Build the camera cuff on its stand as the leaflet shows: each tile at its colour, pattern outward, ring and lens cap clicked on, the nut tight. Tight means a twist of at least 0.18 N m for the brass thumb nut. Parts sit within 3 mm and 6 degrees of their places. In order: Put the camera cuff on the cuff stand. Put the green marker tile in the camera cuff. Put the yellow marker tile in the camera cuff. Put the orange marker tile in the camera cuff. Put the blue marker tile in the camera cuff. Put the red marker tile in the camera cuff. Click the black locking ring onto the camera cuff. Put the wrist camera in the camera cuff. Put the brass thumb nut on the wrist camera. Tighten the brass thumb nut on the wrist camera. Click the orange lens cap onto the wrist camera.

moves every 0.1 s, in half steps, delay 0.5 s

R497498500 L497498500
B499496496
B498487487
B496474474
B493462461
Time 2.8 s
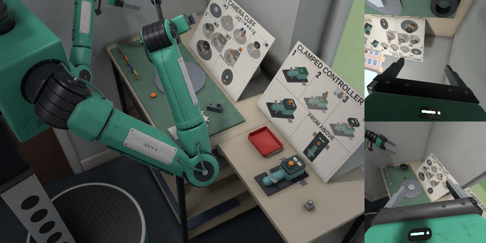C549 R490678501519548586590457503110e501725402 L443728616589542515481505598110e383757532

B490452450
B488445442
B486439437
B486437435
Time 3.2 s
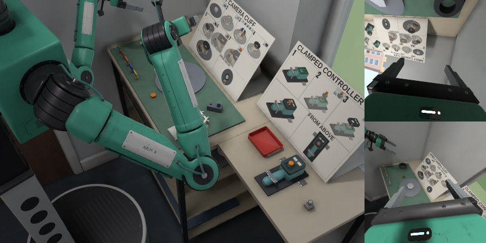C549 R492677496522548585590457501110e501725398 L448728612590542513484505599110e385757529

B486438435
B487442438
B489448446
B492457456
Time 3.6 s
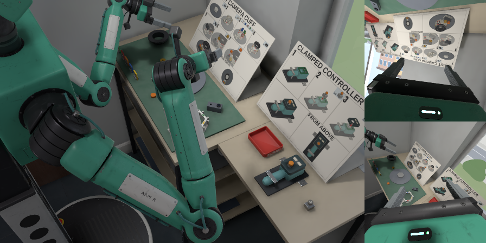C549 R508678455534548581590458487110e502725361 L483728577591542499499505600110e405757508

B494469468
B496482481
hold
hold
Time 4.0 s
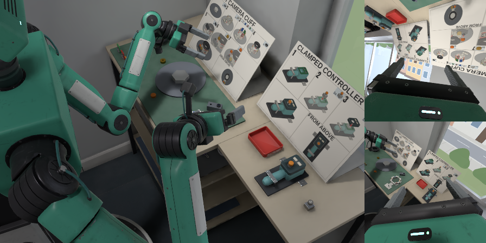C549 R517678404549548573586458471110e494725313 L515728528589542482518504598110e426757476

hold
hold
hold
hold
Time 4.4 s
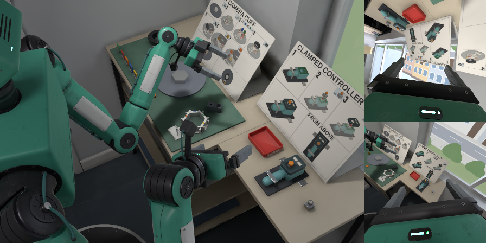C549 R518678381554547569583458464110e487725289 L526727505587542475525504597110e435757457

hold
hold
hold
hold
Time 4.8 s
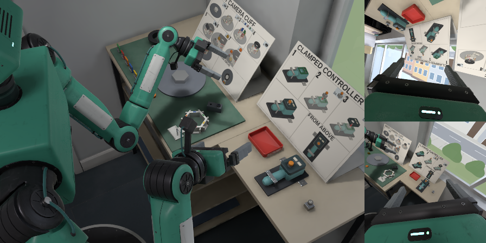C549 R518678383555548569583458464110e486725288 L526728507587542475525505597110e435757457

L484510491516504504492
L470524480533510506500
L460534476547516511506
L454538476557522515500
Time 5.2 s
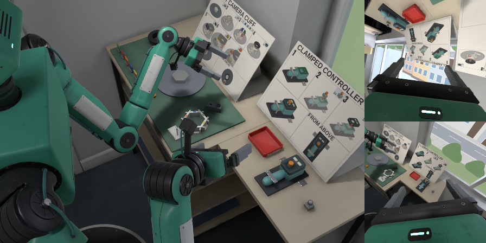C549 R518678382554548569583458464110e486725288 L526728507587542475525505597110e435757457

L454540476563526518492
L458542477564528520500
L461542480561532522500
L464542483559534525500
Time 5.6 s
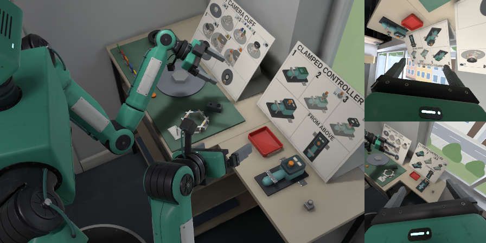C549 R518678382554548569583458464110e486725288 L522731504585549478530490595103e431759457

L467542485556536525500
L469544487554538527500e459496572
L471546489552540530500e467490576
L474548492549540530500e479486571
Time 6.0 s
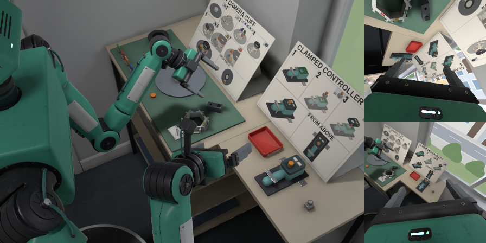C549 R518678382554548569583458464110e486725288 L513740499573568490551455574102e417765464

L477550495546542533500e489482567
L482552496545544537500
L483552498542544537500
L484558499541544539500
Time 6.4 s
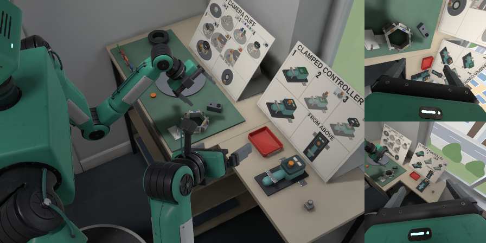C549 R518678382554548569583458464110e486725288 L507750495557582504576445533102e407765478

L487554502534540537500
L490550502526534533500
L493540502518526525500
L494530500512518517500
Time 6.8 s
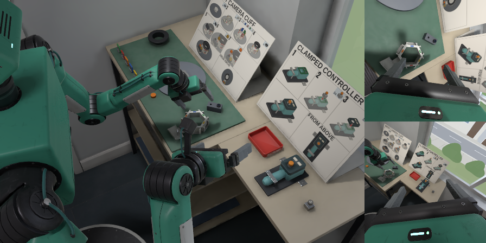C549 R518677382554548569583458464110e486725288 L503761494539590519592463489102e404762492

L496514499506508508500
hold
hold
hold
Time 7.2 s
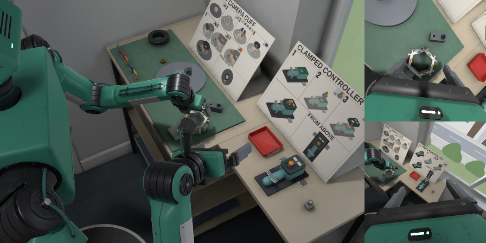C549 R518678382554548569583458464110e486725288 L501773495522592532590493458102e406757501

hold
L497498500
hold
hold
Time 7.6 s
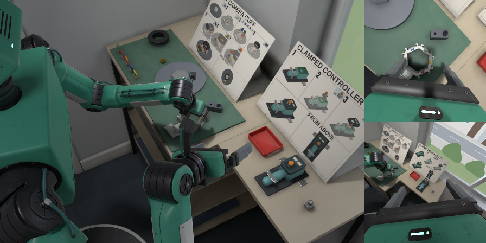C549 R518678382554548569583458464110e486725288 L500776495519592535588500453102e407756503

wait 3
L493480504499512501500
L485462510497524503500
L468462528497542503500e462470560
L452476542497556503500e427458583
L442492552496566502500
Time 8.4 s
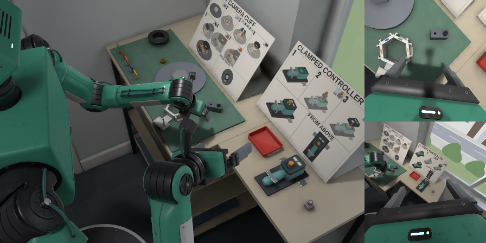C549 R518678382554548569583458464110e486725288 L500776495519592535588499453102e406756503

L443504551497566500500
L452516542500558497500
L461526532500548497500
L476528519500534497500
